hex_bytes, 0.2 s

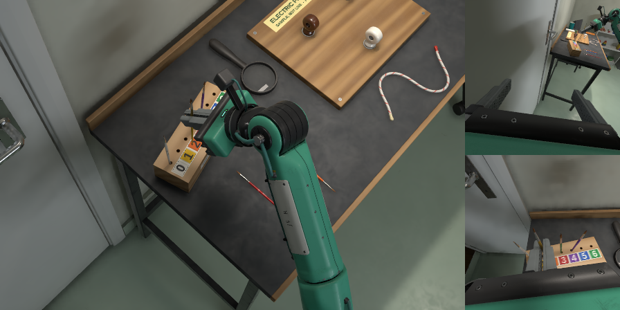R -21 889 463, -66 64 40, 51 0 86, 4. L -607 829 -37, 42 35 84, 89 3 -46, 110. Camera 1083, 6 91 40, 100 -6 0

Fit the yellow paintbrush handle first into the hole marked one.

82B7708B7800800800FFF8008007FF800800800000
